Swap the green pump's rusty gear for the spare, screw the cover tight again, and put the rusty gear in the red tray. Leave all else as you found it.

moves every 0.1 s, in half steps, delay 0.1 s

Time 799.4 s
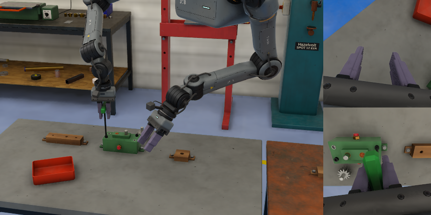C524 R440704679500600500401500512022e430592740 L483700608443578474458500591052e596635649

R500500500500606500500
R498498499500606500500
R500498500500606500500
R500500500500606500500
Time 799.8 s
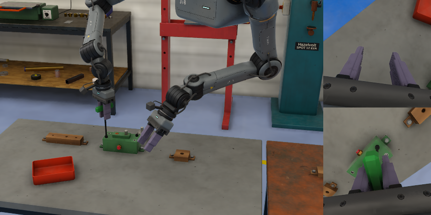C524 R440704679500600500441500581022e432595742 L483700608443578474458500591052e596635649

R499500502500604500500
R499500502500604500500
R500500500500606500500e507510504
R500500500500606500500
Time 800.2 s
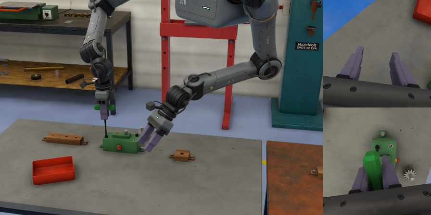C524 R440704679500600500518500598022e435599744 L483700608443578474458500591052e596635649

R500498500500606500500
R502500501501606498500
R500500500500606500500
R498498499500606500500
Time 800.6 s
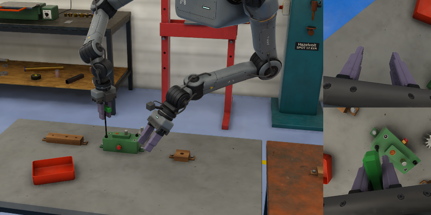C524 R440704679500600500584500555022e437601746 L483700608443578474458500591052e597635649

R500498500500606500500
R500500500500606500500e508508502
R500500500500606500500
R500500500500604500500
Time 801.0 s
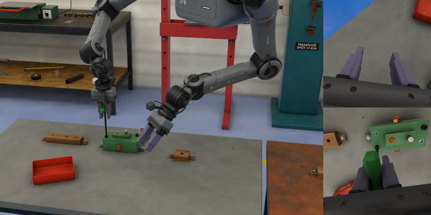C524 R440704679500600500597500476022e439604747 L483700608443578474458500591052e597635649

R503500499500604500500
R501498498500606500500
R501498498500602500500
R500500500500584500500
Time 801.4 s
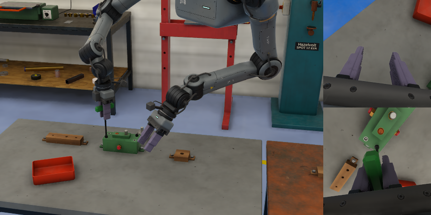C524 R440704679500600500550500413022e442608748 L483700608443578474458500591052e596635649

R500500500500560500500
R500504500500532500500e500500500
R500508500
R499506502
